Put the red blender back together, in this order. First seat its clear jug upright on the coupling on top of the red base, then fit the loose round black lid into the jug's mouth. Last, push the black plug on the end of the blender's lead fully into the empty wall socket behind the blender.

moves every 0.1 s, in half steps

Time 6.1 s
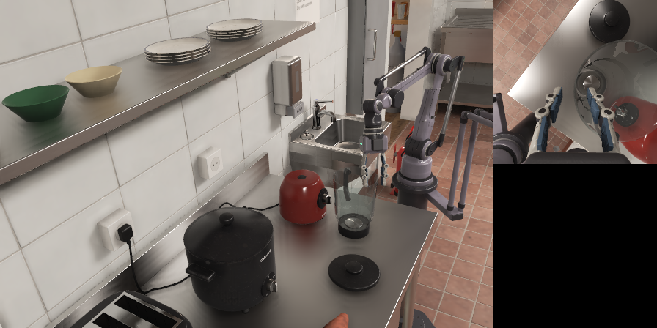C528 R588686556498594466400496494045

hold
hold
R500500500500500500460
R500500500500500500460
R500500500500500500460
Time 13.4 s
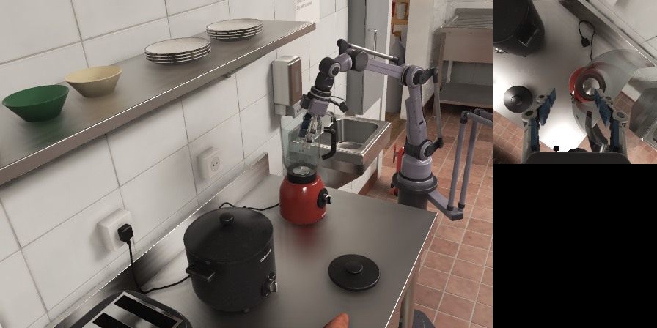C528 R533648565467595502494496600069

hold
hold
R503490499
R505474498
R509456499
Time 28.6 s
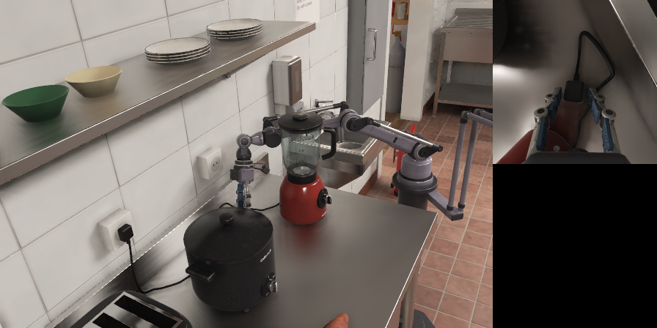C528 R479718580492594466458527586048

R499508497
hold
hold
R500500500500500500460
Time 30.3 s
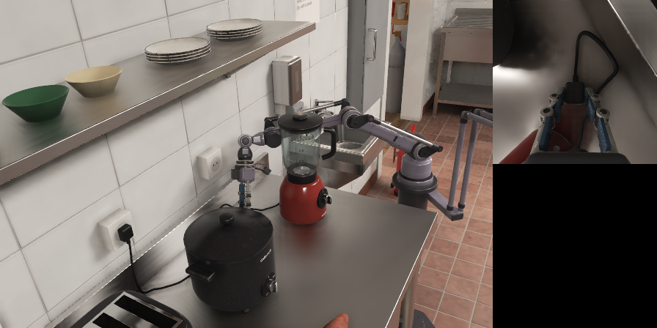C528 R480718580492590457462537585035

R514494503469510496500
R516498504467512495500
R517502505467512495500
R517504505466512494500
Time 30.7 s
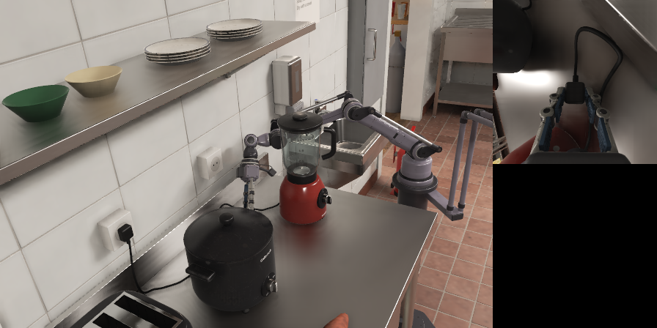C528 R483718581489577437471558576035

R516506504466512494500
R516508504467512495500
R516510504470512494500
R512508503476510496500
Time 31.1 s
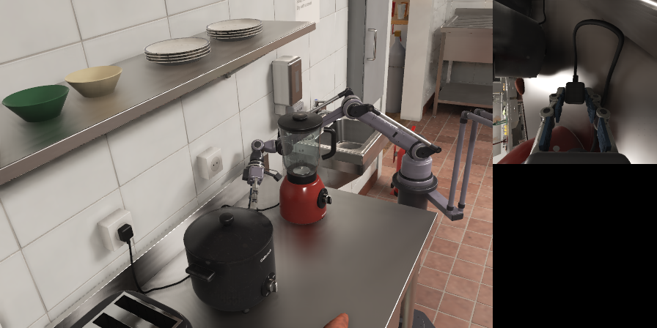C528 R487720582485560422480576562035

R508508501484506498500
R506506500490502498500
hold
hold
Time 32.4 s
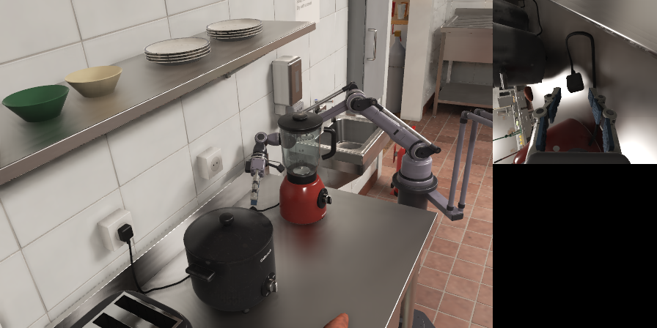C528 R488715588482563424499577564050

R495496502514522477500
R496496500514524477500
R494498500514524477500
R494498500514522477500
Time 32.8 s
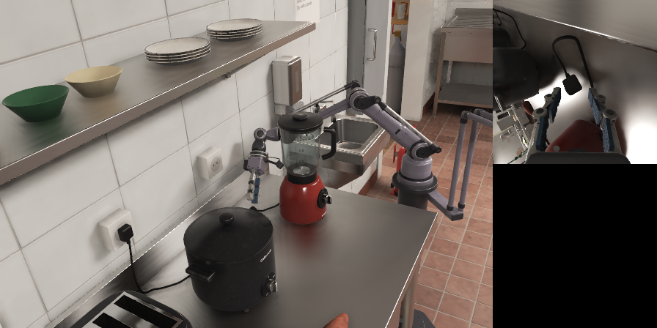C528 R487714589482574435524567570050

R494498498514522477500
R495498496514524477500
R496498494514524477500
R496496494514522477500
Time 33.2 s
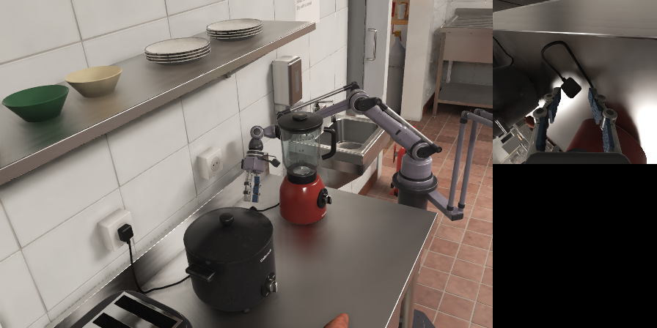C528 R486713588485582445544556570050

R497496492513524479500
R499496491513524479500
R499494493514524477500
R498494490514524477500
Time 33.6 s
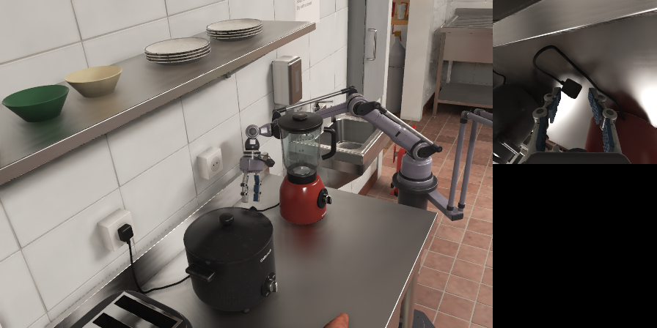C528 R485712586491590458567537564050

R499496491513522479500
R499496493512522481500
R499496493509520482500
R500498496508516486500
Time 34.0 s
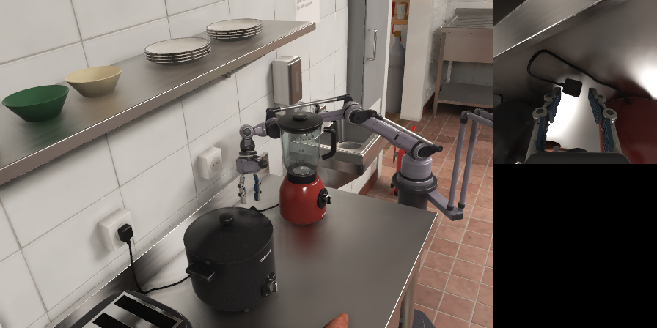C528 R485711584499594467581520554050

R501500498506512490500
R501500498506508492500
hold
R498498499
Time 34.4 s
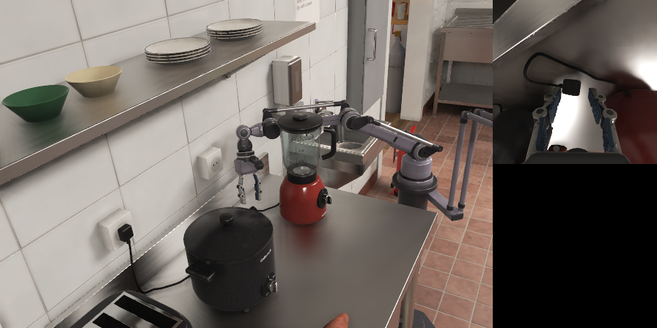C528 R485711584503596471586513550050

hold
hold
hold
R499504497501494503508
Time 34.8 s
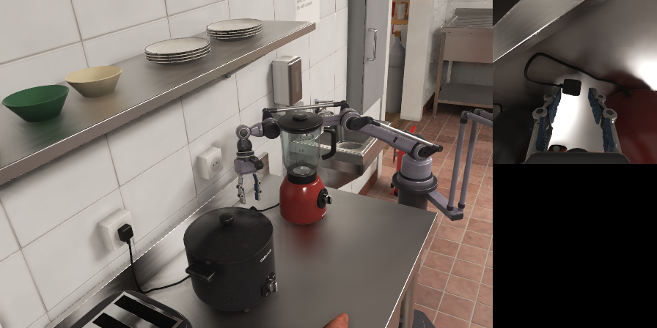C528 R485711584503596471586513550050

R499506493501484503500
R499508491502478505500
R499508491502474505500
R498510488502472505500
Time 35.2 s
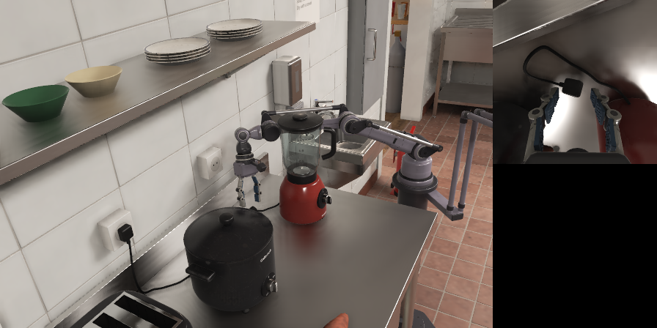C528 R485713582504596473575515565058

R498510488501472507500
R500510489501474507500
R499510491502478505500
R499514491501484503500
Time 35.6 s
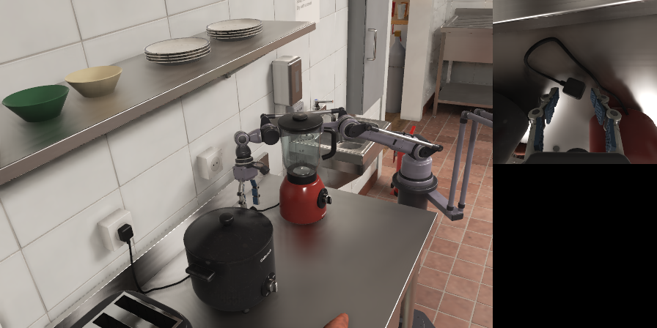C528 R484715580505597475561517577058

R500520489501488503500
R501524492501492503500
R501522492
R502512496
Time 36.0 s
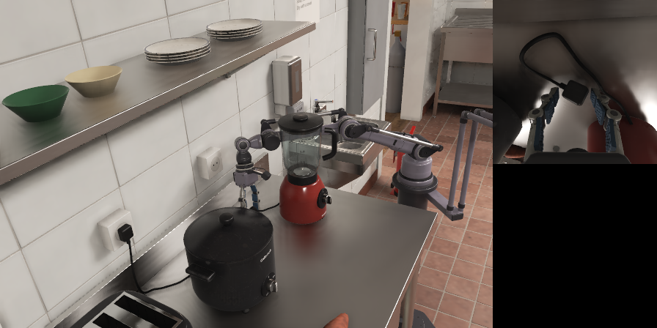C528 R485720578505597475557518580058

hold
hold
R500500500500500500476
hold
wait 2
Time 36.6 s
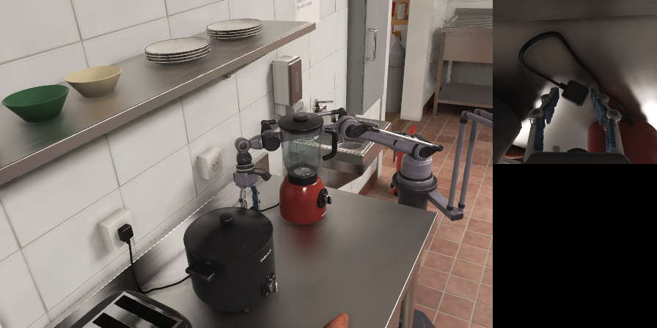C528 R485720578505597476557518580054

hold
hold
hold
hold
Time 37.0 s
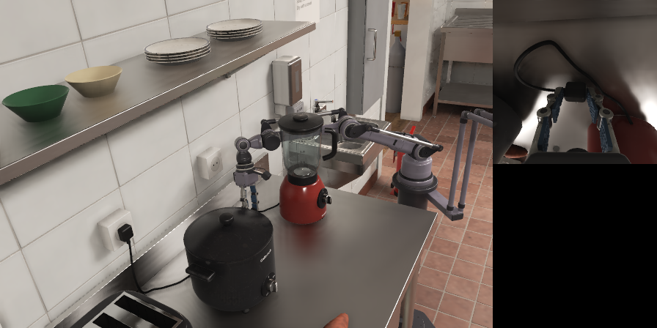C528 R485719578505597475557518580042

R498492504495496502490
R499478508491492507490
R499466513487486510490
R499458513485482511490
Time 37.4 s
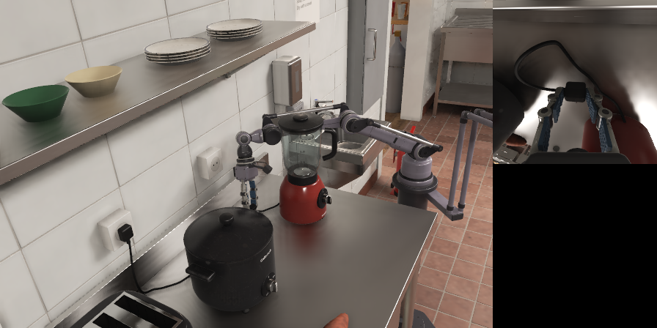C528 R485714580502595469549527583040

R498456516488478514490
R497460518490474520500
R498468516492472520500
R498472516492470518500
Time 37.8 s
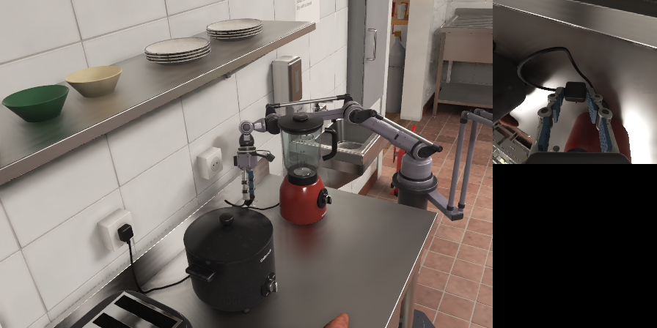C528 R484706584496592461527538588040

R497474518494470519500
R497474518493472521500
R498474516493472521500
R498474516496472520500
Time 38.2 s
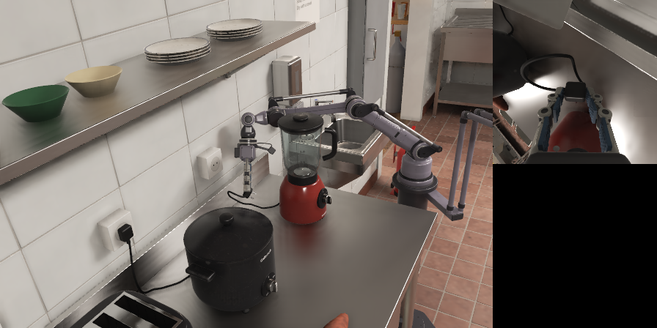C528 R483700588491589455501545589040

R497478512496476516500
R498484510497482512500
R500490506497490507500
hold
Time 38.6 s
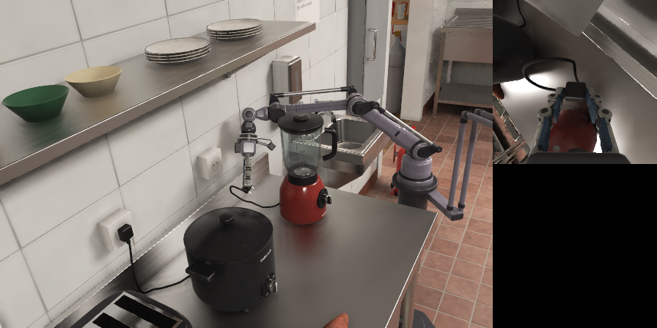C528 R483697589489587452487546588040

R500500500500500500500
hold
hold
R498494499499492513500
R499490497498482525500
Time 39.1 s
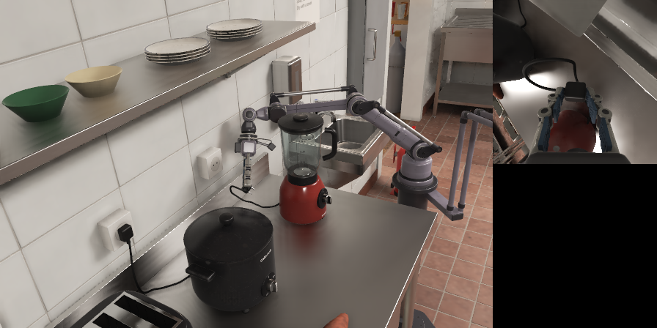C528 R483697589487587452483546587040

R497486497499476534500
R497484497500472541500
R497484497501470546500
R498484495502468548500
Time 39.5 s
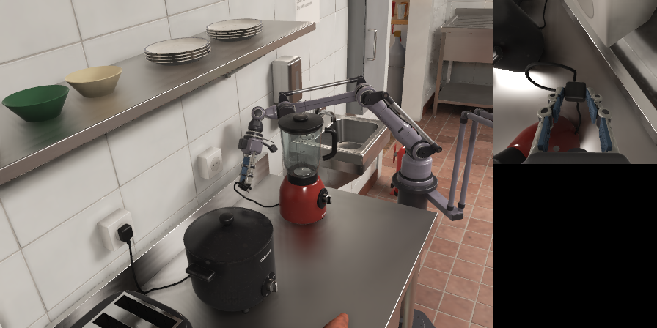C528 R482694588472581448453536581040

R498484495504470547500
R498484495506470548500
R497484492505468550500
R497484492507468551500
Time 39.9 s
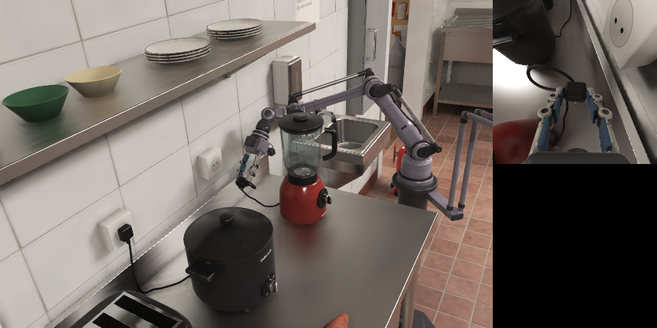C528 R482690587457569442426510567040

R497484492510472550500
R497486492512474550500
R495486491514476551500
R494484493513480553500
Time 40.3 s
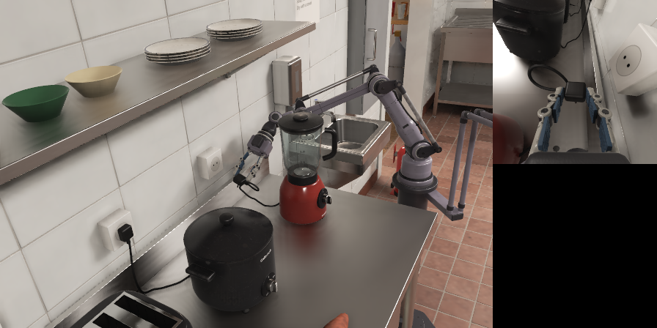C528 R481687585445556438417474550040

R494482493515484552500
R493482495520488551500
R492482494522492550500
R489482495522494550500
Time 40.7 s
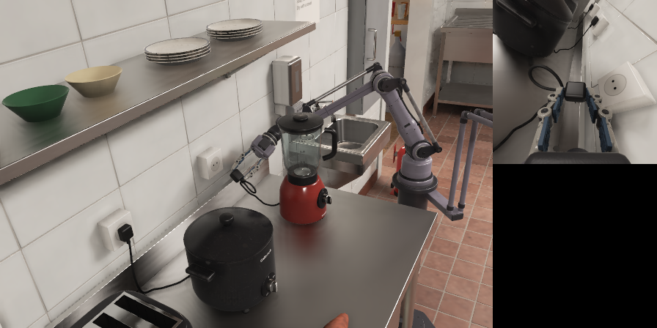C528 R479683584432540439431438536040

R489480495524498551500
R489480495528500548500
R486480497527504544500
R486482497527506539500
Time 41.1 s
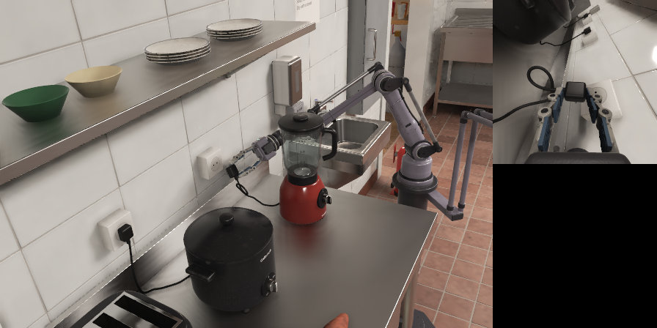C528 R476679583420525445458412521040

R487484495525506534500
R487488495523506529500
R489490495521504524500
R491492496518504520500
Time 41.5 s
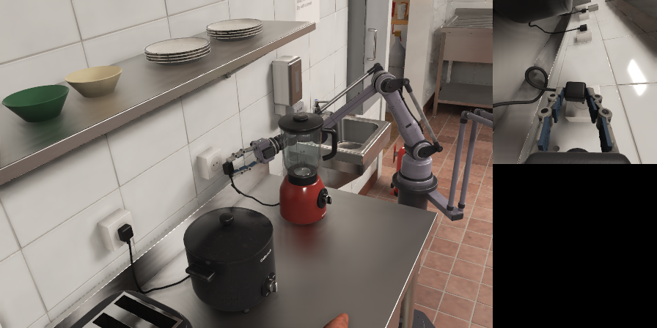C528 R474677582414516452478403507040

R491494496511504515500
R493496495509502510500
R494498498506502507500
hold
